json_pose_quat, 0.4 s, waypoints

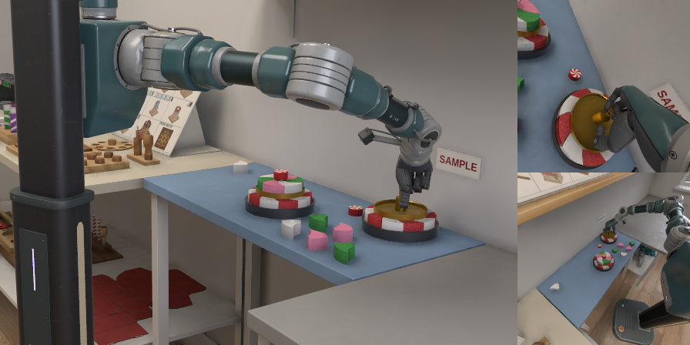R 396 -549 859, 3 0 -100, 95 32 3, 19, tips 17 23 107, 18 70 108, 7 44 67, -10 42 58, -22 40 53. Base. Camera -1097 -1002 1307, 85 46 -24, 48 -87 3
{"arm": {"position": [0.396, -0.549, 0.859], "rotation": [0.011, 0.585, 0.811, 0.010], "gripper": 0.019, "thumb": [0.017, 0.023, 0.107], "index": [0.018, 0.070, 0.108], "middle": [0.007, 0.044, 0.067], "ring": [-0.010, 0.042, 0.058], "little": [-0.022, 0.040, 0.053]}, "base": [0.000, 0.000, 0.000]}

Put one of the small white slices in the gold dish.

{"arm": {"position": [0.397, -0.549, 0.864], "thumb": [0.017, 0.023, 0.106], "index": [0.017, 0.070, 0.108], "middle": [0.007, 0.044, 0.074], "ring": [-0.010, 0.040, 0.065], "little": [-0.021, 0.038, 0.058]}}
